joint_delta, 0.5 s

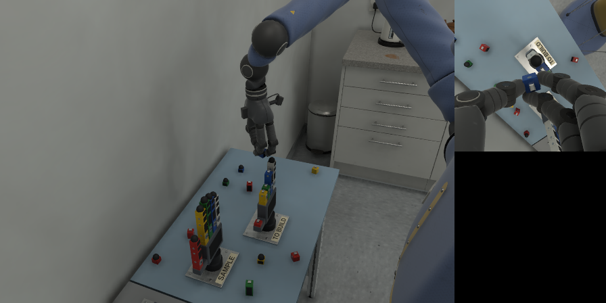R joints 134 29 -119 119 -69 33 30, 624 -110 296, -6 -2 -100, -82 57 4, 3, tips 0 -17 174, 15 18 178, -15 -1 175. Torso joints 629. Base. Camera 176 768 941, 45 -70 -55, -85 -52 -4

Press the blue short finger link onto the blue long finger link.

R489491493531528488312497t500531483i500467483m500484492 T501 B500500500
